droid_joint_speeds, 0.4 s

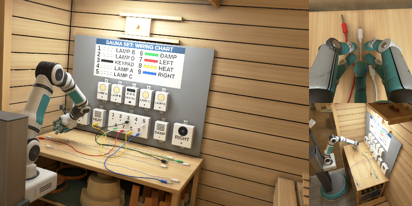R joints -7 21 104 50 59 34, 580 228 60, 2 67 -74, 57 -62 -54, 25, tips 0 -24 147, 24 -8 147, 10 13 147, 13 -17 93, -16 -5 147. Torso joints 588. Base. Camera -893 -927 609, 92 35 -17, 37 -92 11

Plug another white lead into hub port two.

[-0.17, 0.15, -0.04, 0.11, -0.15, -0.07, 0.84, 0.000, 0.000, 0.000, 0.000, 0.000, 0.000, 0.000, 0.000, 0.000, 0.000, 0.000, 0.000, 0.000, 0.000, 0.000, 0.000, 0.000, 0.000, 0.000]
